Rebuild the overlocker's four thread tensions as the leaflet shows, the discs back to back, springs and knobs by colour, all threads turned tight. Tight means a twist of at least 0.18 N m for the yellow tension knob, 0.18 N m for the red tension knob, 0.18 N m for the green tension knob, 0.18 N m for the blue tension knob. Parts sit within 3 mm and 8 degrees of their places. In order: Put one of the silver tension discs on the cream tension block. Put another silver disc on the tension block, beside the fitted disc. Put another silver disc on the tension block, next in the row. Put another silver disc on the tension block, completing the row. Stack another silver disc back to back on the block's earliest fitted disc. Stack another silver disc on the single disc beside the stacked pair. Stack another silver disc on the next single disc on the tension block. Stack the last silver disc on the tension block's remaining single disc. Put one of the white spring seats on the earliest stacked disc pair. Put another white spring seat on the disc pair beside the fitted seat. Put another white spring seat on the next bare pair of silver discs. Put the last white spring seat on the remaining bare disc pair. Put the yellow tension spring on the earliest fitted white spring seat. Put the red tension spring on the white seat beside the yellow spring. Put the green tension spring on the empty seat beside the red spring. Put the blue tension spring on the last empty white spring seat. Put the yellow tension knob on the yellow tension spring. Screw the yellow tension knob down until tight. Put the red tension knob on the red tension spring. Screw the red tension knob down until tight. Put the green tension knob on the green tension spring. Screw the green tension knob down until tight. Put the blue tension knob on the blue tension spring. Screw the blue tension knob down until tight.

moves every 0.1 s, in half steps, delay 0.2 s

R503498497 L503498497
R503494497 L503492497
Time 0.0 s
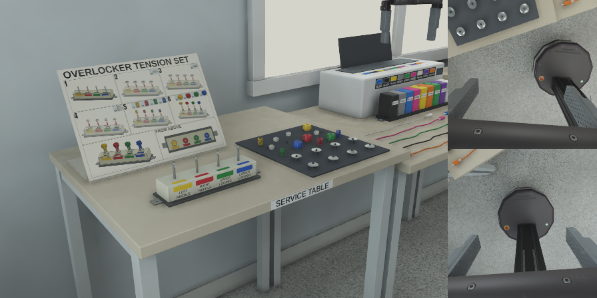C520 R700526548500600500598500520110e778441533 L606534524500600500598500520110e612458448

R502480499e498482501 L502478499e499480502
R502464499e498464501 L502462499e499464502
R503456497e498458501 L503458497e499458502
R503462497e497462503 L503462497e497460503
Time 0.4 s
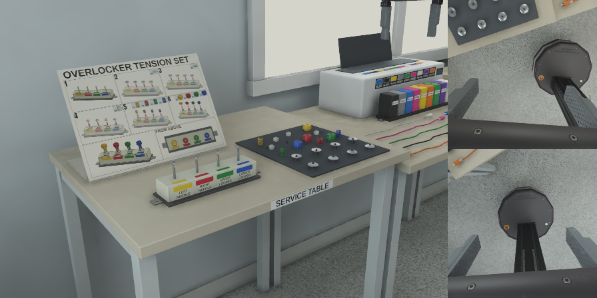C520 R700522548500600500598500520110e778439533 L606530524500600500598500520110e612456448

R504474499e497470505 L504474499e497470503
Le497488503
hold
L501498498
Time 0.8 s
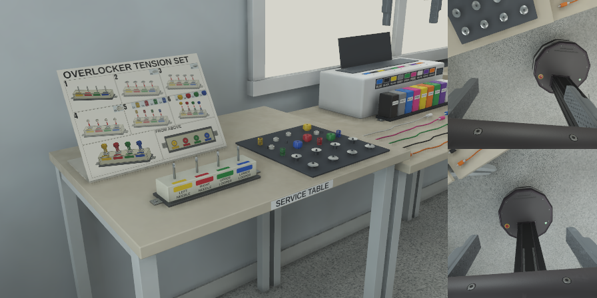C520 R700516548500600500598500520110e778431533 L606524524500600500598500519110e612448448

hold
hold
hold
B501504504
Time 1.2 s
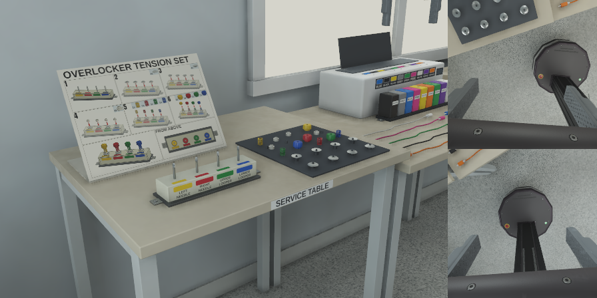C520 R700516548500600500598500520110e778431533 L606524524500600500598500520110e612448448

B502510509
B504515514
B505520518
B506526523
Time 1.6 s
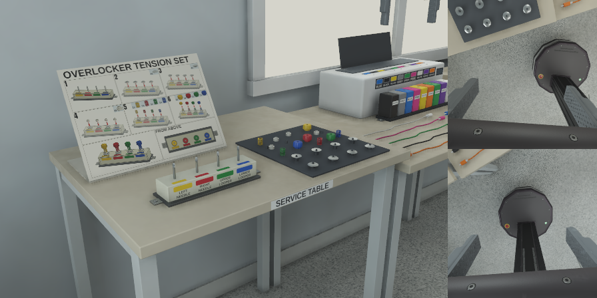C520 R697516548500600500598500521110e775431534 L603524522500600500598500521110e610448447

B506531528
B507535532
B508538535
R501498496 B509543539
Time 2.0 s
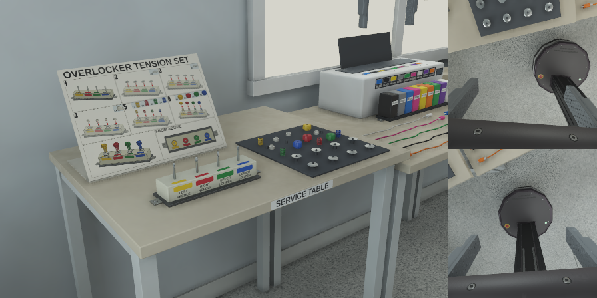C520 R678516547500600500596500529110e759431538 L587524513500600500596500529110e601448440

B509546543
B510550546
B510553548
B511555550
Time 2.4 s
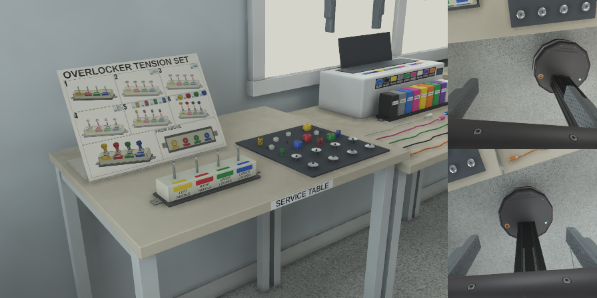C520 R649516541500600500591500541110e732431542 L563524496500600500591500541110e587448426

B511557552
B511558553
B511559554
B511559555
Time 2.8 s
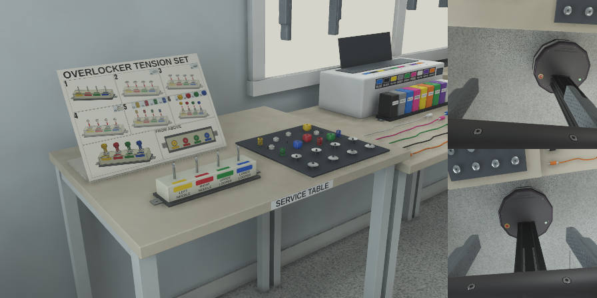C520 R614516528500600500584500555110e696431543 L536524471500600500584500554110e571448405

B512560555
B512559553
B511558552
B510556551
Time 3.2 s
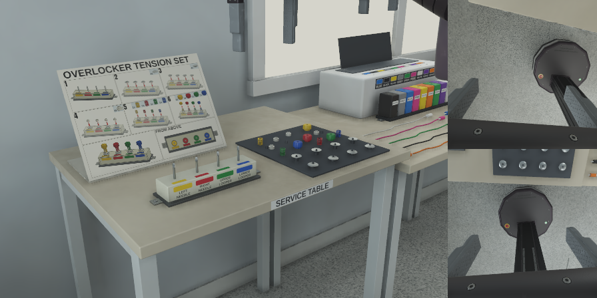C520 R579516508500600500573500568110e658431537 L512524439500600500574500568110e558448380

B510554550
B510551547
B510548544
B509545541
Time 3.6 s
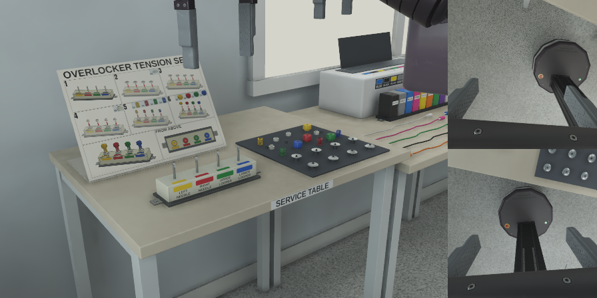C520 R550516485500600500562500579110e623431526 L495524406500600500562500578110e549448355

B509541538
B508537534
B507532530
B506528525
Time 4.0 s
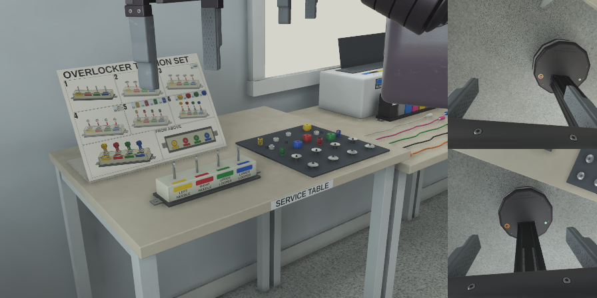C520 R530516464500600500552500586110e597431513 L485524378500600500552500586110e545448334

B505523521
B504518516
B503512511
B502507506
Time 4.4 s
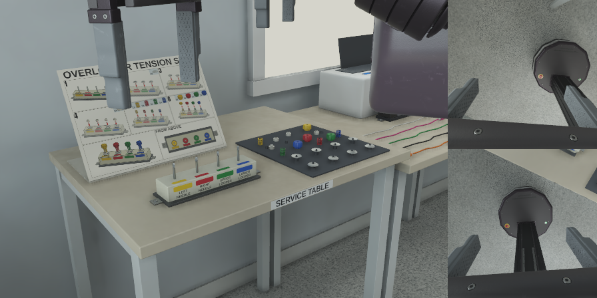C520 R519516450500600500545500589110e581431503 L481524361500600500545500589110e544448321

hold
hold
hold
hold
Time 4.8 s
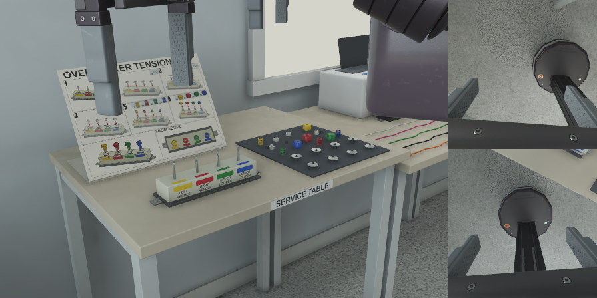C520 R517516447500600500544500590110e577431500 L480524358500600500544500590110e543448317

hold
R506514507500548500460
R513528521500594500460
R517544535500608500460
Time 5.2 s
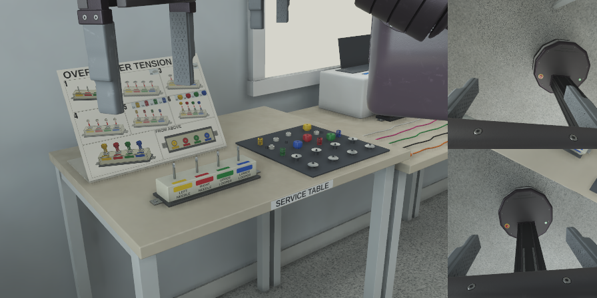C520 R517516447500600500548500588110e576431500 L480524358500600500544500590110e543448317

R521556544501610502500
R525564549501612502460e486536552
R527568548500612500460e492538550
R527570548500610500470e492542550
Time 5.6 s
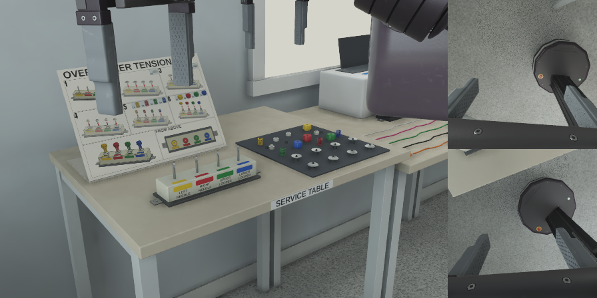C520 R520527455500600500597500523077e572438510 L480524358500600500544500590110e543448317

R528570550500610500500e494544550
R526568553500612500500e500544548
R526568553501612502500e503546545
R529566554501610502500e509546543
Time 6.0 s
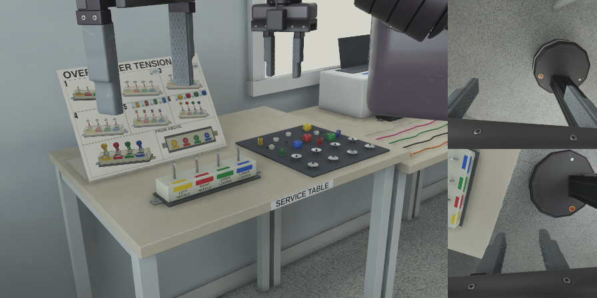C520 R526543466501600500582499442041e570447521 L480524358500600500544500590110e544448317

R529566554500610500500e511548543
R529564554500610500500e516550541
R529564556502612499500e520552540
R530562558502612499500e529554539
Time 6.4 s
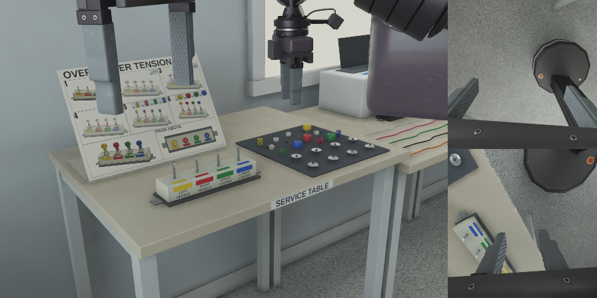C520 R531558478500600500510500401041e572457532 L480524358500600500544500590110e544448317

R530560560501610502500e540554536
R530558560501610502500e552572543
R532556564500610500500
R535552567502610499500
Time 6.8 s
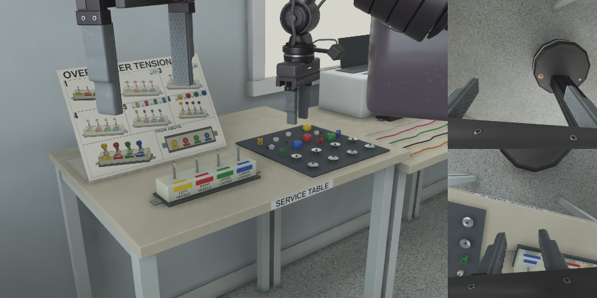C520 R537572491500600500432500427041e579469541 L480524358500600500544500590110e544448317

R535546569502610499500e579568520
R536542571500610500500e586564510
R536542571500610500500e584556500
R532546566502610501500e576552496
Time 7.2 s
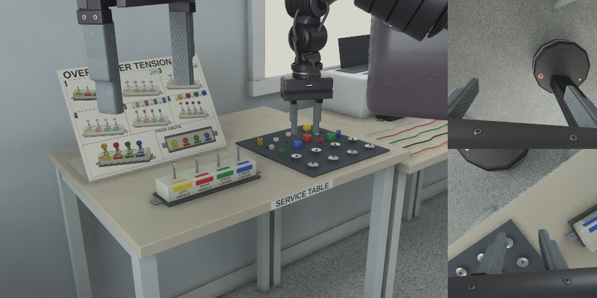C520 R544583506500600500400501504041e595486548 L480524358500600500544500590110e544448317

R530552560502610499500e555542494
R521554544500608500500e530524495
R512550526500602500500e511516497
R505538511502564499500e498512501
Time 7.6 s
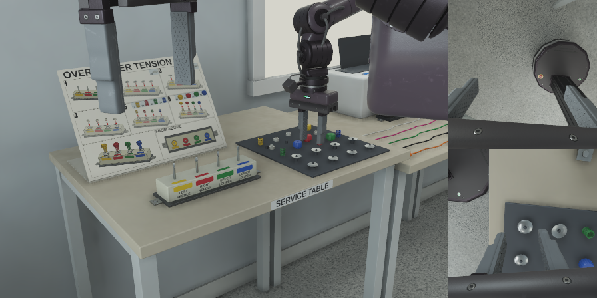C520 R551595520500600500437501578041e612497547 L480524358500600500544500590110e543448317

R502524501
R501510498
hold
hold
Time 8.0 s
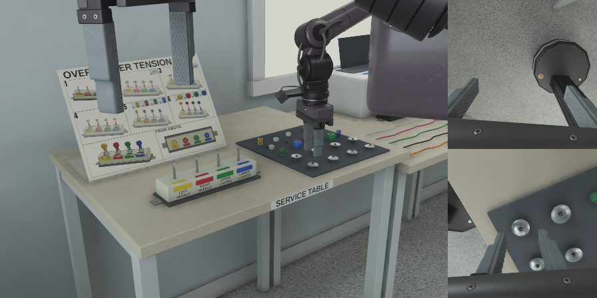C520 R552602523501600500471500596041e613500547 L480524358500600500544500590110e543448317

hold
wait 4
R505524496501502502500
R505548494
R505542496
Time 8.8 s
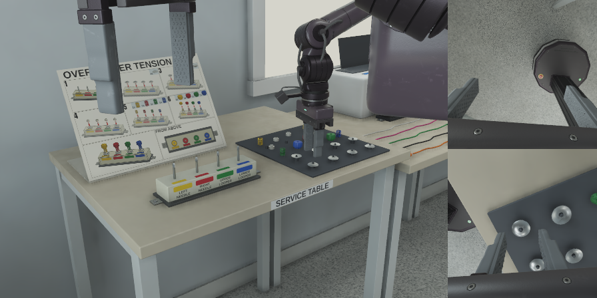C520 R552602522500600500471500596041e613500547 L480524358500600500544500590110e543448317

R502520499
R502506499
hold
hold
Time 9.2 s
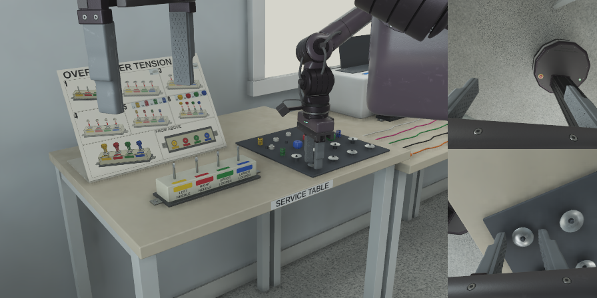C520 R553610522500600500471500596041e610501547 L480524358500600500544500590110e543448317

hold
R500498500500500500460
hold
hold
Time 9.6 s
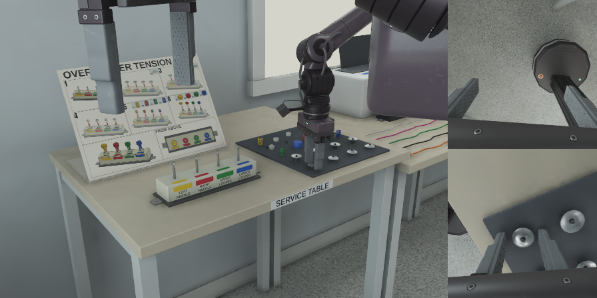C520 R553611522500600500471500596041e610501547 L480524358500600500544500590110e543448317

hold
hold
hold
R501496498
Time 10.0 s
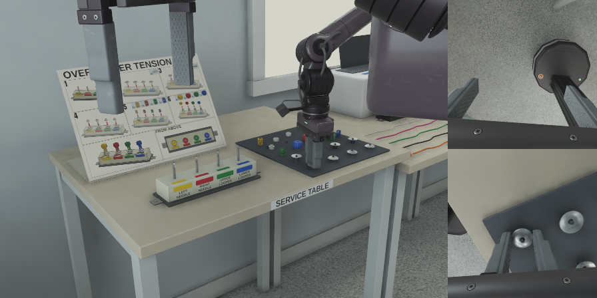C520 R552610522500600500471500596026e610501547 L480524358500600500544500590110e543448317

R501480498
R497462497
R478450490
R456446480
R433452472
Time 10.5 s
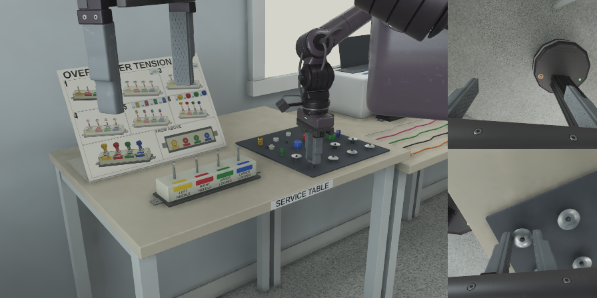C520 R552606522500600500471500596026e612501547 L480524358500600500544500590110e543448317

R417460466
R412466464
R413470461
R414474463
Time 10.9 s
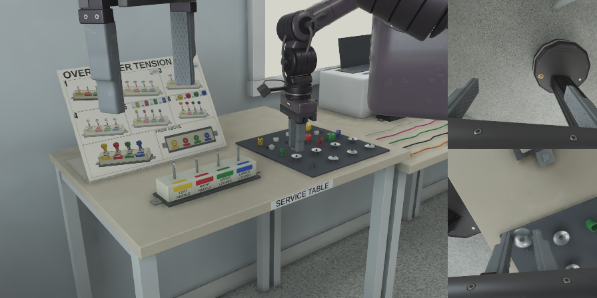C520 R538596516500600501471499596026e597498549 L480524358500600500544500590110e543448317

R414478463
R411484462
R409490462e409492467
R409492462e410478458
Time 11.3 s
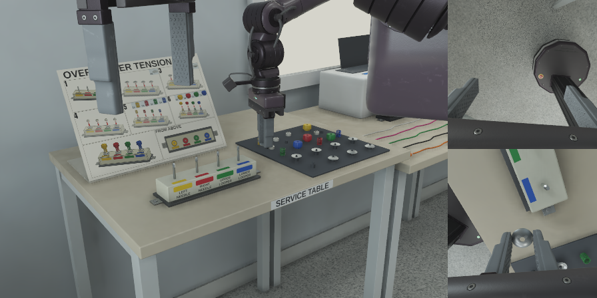C520 R518590508500600500471500596026e575495546 L480524358500600500544500590110e544448317

R409494462e412480449
R409494462e417496446
R410494464e425504443
R410496464e426502434
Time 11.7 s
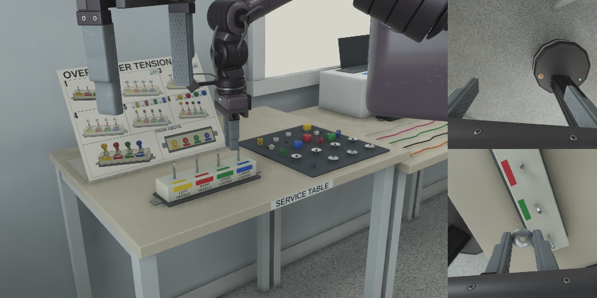C520 R497589499500600500471500596026e555492536 L480524358500600500544500590110e544448317

R412496464e430488425
R424500470e441494430
R441504478e455506440
R466512485e471510459
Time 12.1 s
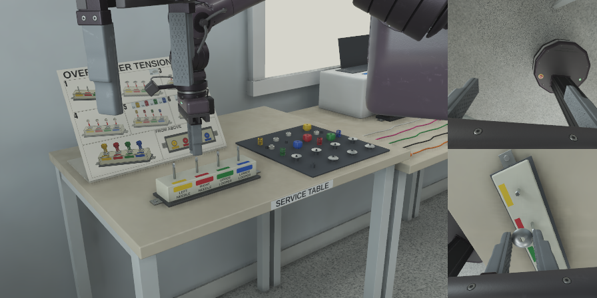C520 R477588491500600500471500596026e538491522 L480524358500600500544500590110e544448317

R484514494
R496510501
hold
hold
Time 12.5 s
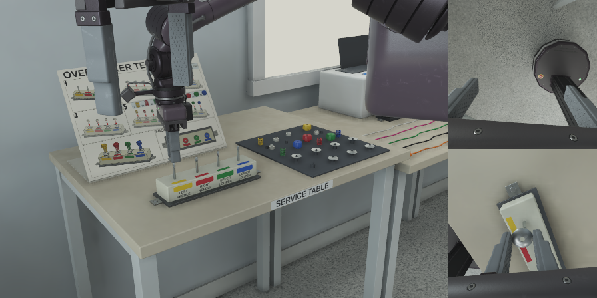C520 R467590487500600501471499596026e532493512 L480524358500600500544500590110e544448317

hold
hold
hold
hold
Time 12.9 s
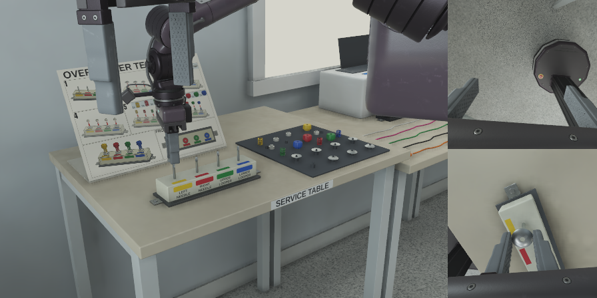C520 R467591487500600500471499596026e532493512 L480524358500600500544500590110e544448317

R505498503
hold
hold
hold
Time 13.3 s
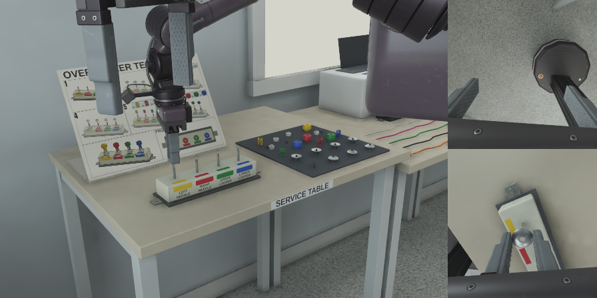C520 R467591487500600500471500596026e532493512 L480524358500600500544500590110e544448317

R502500501
R503504503
R503506503
R502508501
R502510501
R502510501
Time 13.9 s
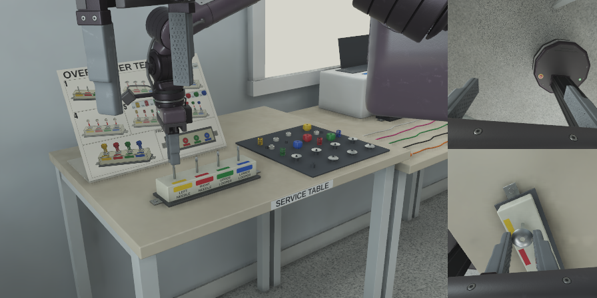C520 R467592488500600500471500596026e532494512 L480524358500600500544500590110e544448317

R502510501
R502510501
R502510501
R504508501
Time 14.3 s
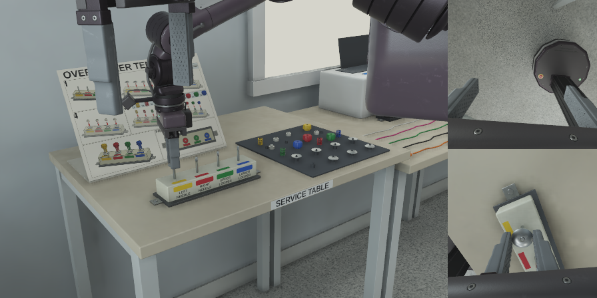C520 R467594488500600500471500596026e531495512 L480524358500600500544500590110e544448317

R504506501
hold
hold
hold
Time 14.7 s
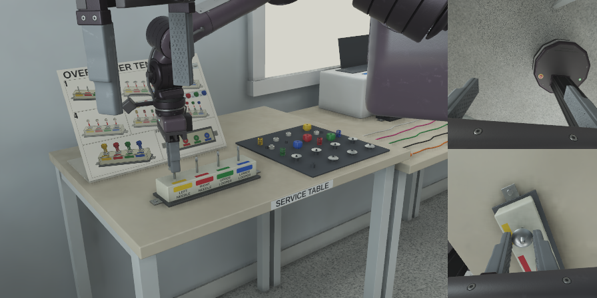C520 R467596488500600501471499596026e531496512 L480524358500600500544500590110e544448317

R502502501
hold
R501502502
hold
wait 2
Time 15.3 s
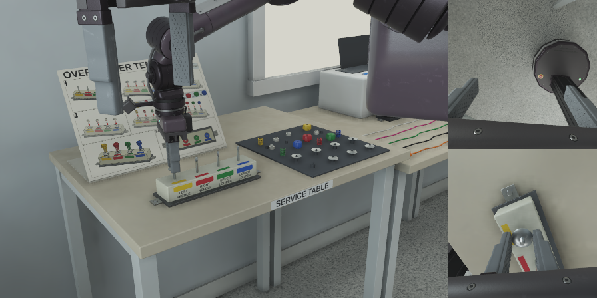C520 R467597488500600500471500596026e531497511 L480524358500600500544500590110e544448317

R504498501
hold
hold
R502498501
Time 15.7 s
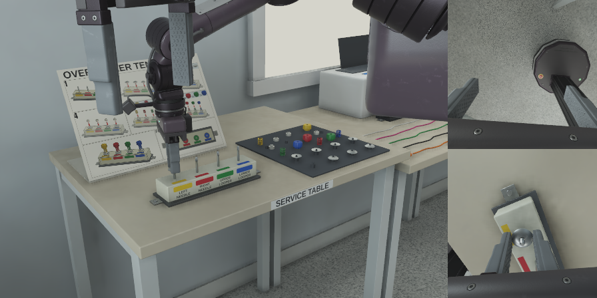C520 R467597488500600501471499596026e531497511 L480524358500600500544500590110e544448317

hold
R502504501
R502508501
R504510501
R504510501
R504510501
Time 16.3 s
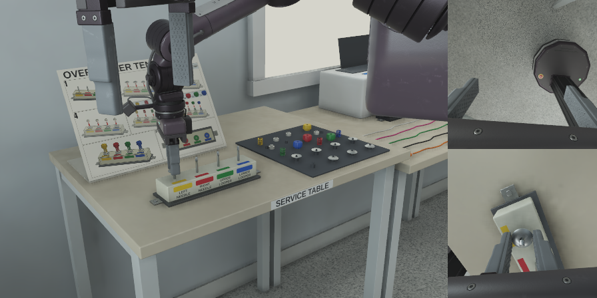C520 R467598488500600500471500596026e531497511 L480524358500600500544500590110e544448317

R504510501
R504510499
R502510499
R502508501
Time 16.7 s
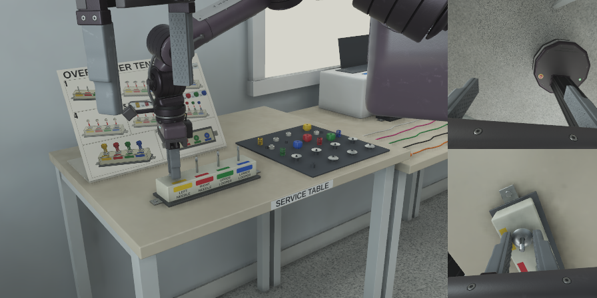C520 R467600488500600500471500596026e531499511 L480524358500600500544500590110e544448317

hold
R504500501
hold
hold
R502498501500500500514
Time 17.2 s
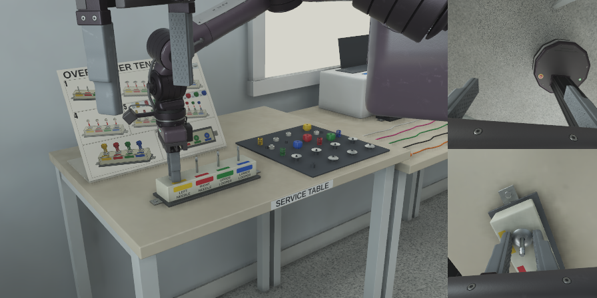C520 R467602488500600501471499596026e530500511 L480524358500600500544500590110e544448317

hold
hold
hold
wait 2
R504494499
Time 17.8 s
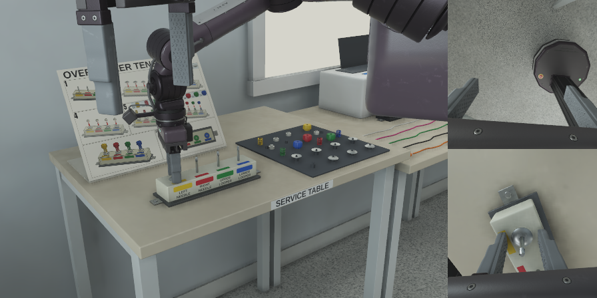C520 R467602488500600501471499596040e530500510 L480524358500600500544500590110e544448317

R502476499
R507456504
R526442511
R548442521e532460545
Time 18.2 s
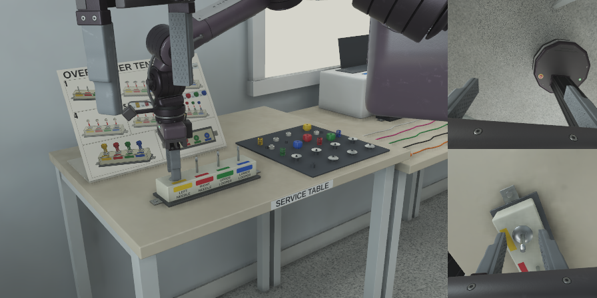C520 R467599488500600501471499596040e531499511 L480524358500600500544500590110e544448317

R575464534e550466562
R596488542
R603498544
R601498545
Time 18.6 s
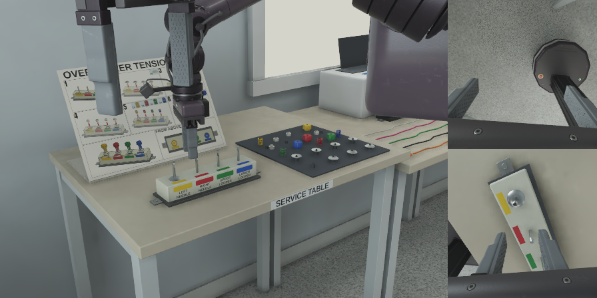C520 R479589493500600501471499596040e539491522 L480524358500600500544500590110e544448317

R603500544
R602502542e584496550
R602502542e591496546
R602504542e592502537
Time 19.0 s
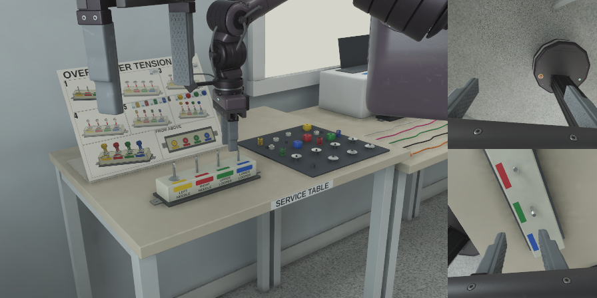C520 R502589503500600501471499596040e557490537 L480524358500600500544500590110e544448317

R603510544e597504531
R601514545
R599518544
R601524543
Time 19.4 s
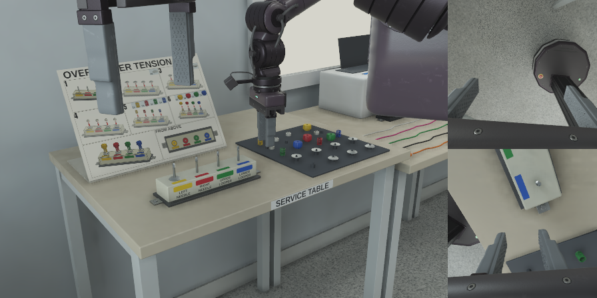C520 R524591513500600500471500596040e579490546 L480524358500600500544500590110e544448317

R598524542
R598524542
R600524541500502500500
R596526540
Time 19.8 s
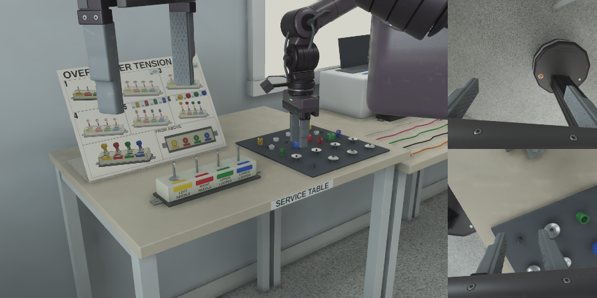C520 R545596523500600500471500596040e604495548 L480524358500600500544500590110e543448317

R581526534
R562526525
R538524516
R519518509
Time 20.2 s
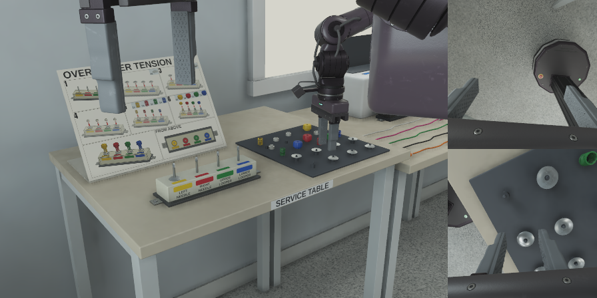C520 R565602531499600500472500596040e630502541 L480524358500600500544500590110e543448317

R507510502
R502502499
hold
hold
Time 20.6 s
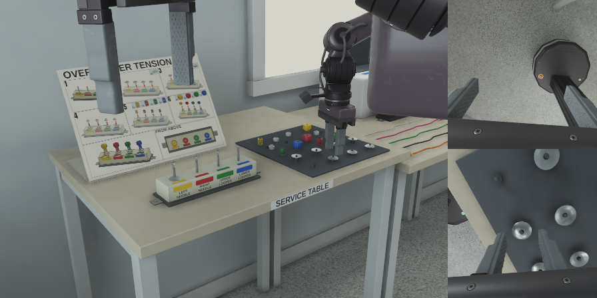C520 R568606533500600500472500596040e634503538 L480524358500600500544500590110e543448317

hold
hold
R499498498
R497498497
hold
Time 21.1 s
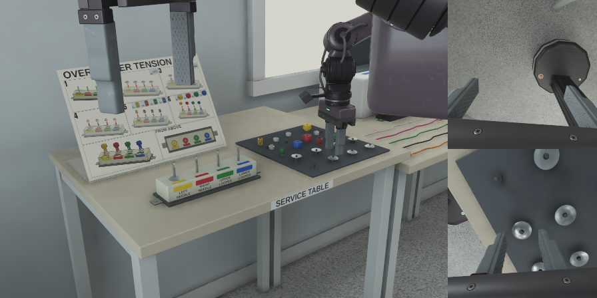C520 R568606533500600500472500596040e634503538 L480524358500600500544500590110e543448317

R501500498
hold
hold
R502508499
R502522499
